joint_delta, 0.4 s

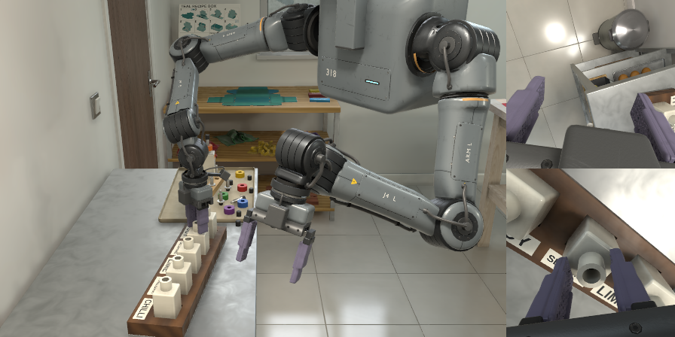R joints 70 54 -107 108 -60 -21 135, 368 -279 972, 0 1 -100, -9 100 1, 41. L joints 13 18 -24 118 41 -110 19, 490 220 1142, 33 1 -94, 50 -85 17, 94. Torso joints 637. Camera 967 874 1640, -52 -77 -36, -82 57 -1

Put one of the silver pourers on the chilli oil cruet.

R531541511565457507486500 L499500500500500500500500
